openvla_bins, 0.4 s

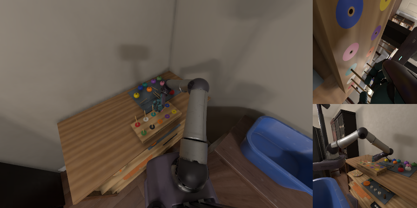R -29 34 825, -89 46 5, 43 86 -26, 7, tips 18 31 106, 18 63 107, 6 44 74, -10 40 66, -22 39 60. Base. Head -8 50. Camera 760, 0 -64 -77

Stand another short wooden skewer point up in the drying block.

117 105 120 181 69 133 6 128 130 128 128 125 129 128 128 128 128 128 128 128 128 128 128 128 128 128 128
